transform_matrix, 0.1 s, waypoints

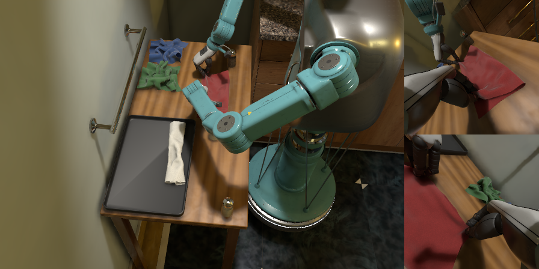R 467 -160 21, -17 -5 -98, 95 26 -18, 0, tips 16 46 124, 23 52 126, 3 43 124. L 448 31 20, 0 0 -100, -8 100 0, 0, tips 15 -45 123, 21 -57 126, 4 -54 125. Base. Camera 283 951 1107, 10 -58 -81, -98 -18 0
right matrix: -0.261 0.951 -0.168 0.467 0.965 0.256 -0.049 -0.160 -0.004 -0.175 -0.985 0.021; gripper: 0.000; thumb: 0.016 0.046 0.124; index: 0.023 0.052 0.126; middle: 0.003 0.043 0.124
left matrix: -0.997 -0.080 0.001 0.448 -0.080 0.997 0.004 0.031 -0.002 0.004 -1.000 0.020; gripper: 0.000; thumb: 0.015 -0.045 0.123; index: 0.021 -0.057 0.126; middle: 0.004 -0.054 0.125
base: 0.000 0.000 0.000

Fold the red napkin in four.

right matrix: -0.261 0.951 -0.169 0.467 0.965 0.256 -0.050 -0.160 -0.004 -0.176 -0.984 0.021; thumb: 0.019 0.070 0.112; index: 0.018 0.031 0.117; middle: 0.005 0.039 0.120
left matrix: -0.996 -0.087 0.002 0.448 -0.087 0.996 0.009 0.031 -0.003 0.009 -1.000 0.016; thumb: 0.016 -0.053 0.120; index: 0.020 -0.048 0.123; middle: 0.004 -0.051 0.124
